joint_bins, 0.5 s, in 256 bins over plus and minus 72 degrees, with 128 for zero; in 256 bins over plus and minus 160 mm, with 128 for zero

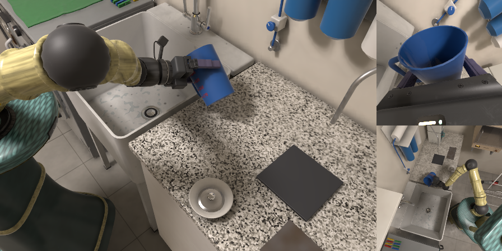R joints 16 61 53 128 7 -67 -107, 600 247 440, 87 40 -29, 44 -35 83, 99. Torso joints 693. Camera 610 -414 1005, -6 63 -78, 100 9 -1

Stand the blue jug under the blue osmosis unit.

143 132 136 116 135 144 145 207 129
